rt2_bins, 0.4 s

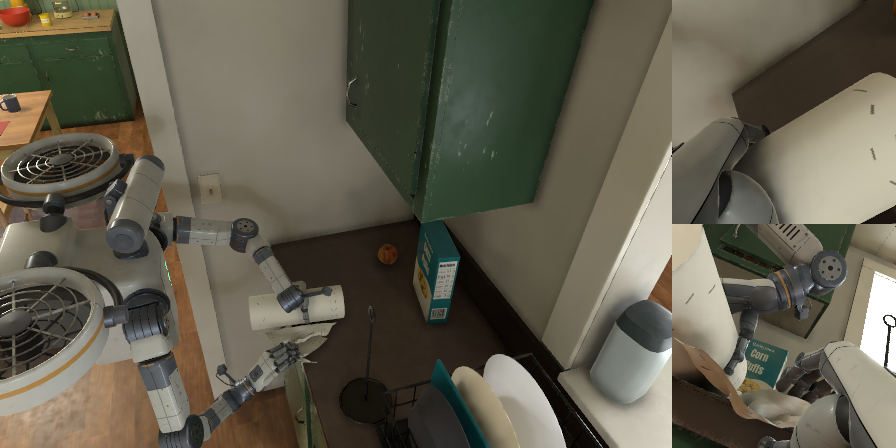R 395 -85 917, 91 33 -26, 28 0 96, 45, tips 15 17 125, 21 77 126, 4 76 126, -12 77 122, -27 79 109. L 474 49 964, 19 12 -97, -13 -98 -14, 89, tips 15 6 124, 21 -103 125, 4 -94 127, -13 -95 123, -28 -101 104. Camera 249 -1013 2107, 23 76 -60, 96 -29 1

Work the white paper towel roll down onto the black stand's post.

0 128 128 128 128 128 128 173 128 131 128 128 122 128 128 122 128 128 122 128 128 124 128 128 128 128 128 128 128 59 128 128 128 128 128 128 128 128 128 128 128 128 128 128 128
